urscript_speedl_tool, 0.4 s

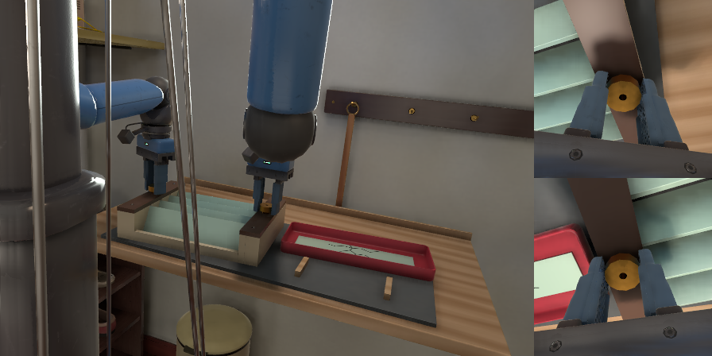R 26 295 856, 0 100 0, -94 0 34, 31. L -245 294 930, 0 100 0, -74 0 68, 31. Base. Camera 390, 2 26 97, 100 -9 0

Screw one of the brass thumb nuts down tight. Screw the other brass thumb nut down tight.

speedl(in_tool([-0.002, 0.000, 0.000, 0.00, 0.01, 2.05]), a=5) # right
rq_move(254) # right
speedl(in_tool([0.000, 0.000, 0.000, 0.01, 0.00, 2.06]), a=5) # left
rq_move(255) # left
set_base([0.000, 0.000, 0.000])
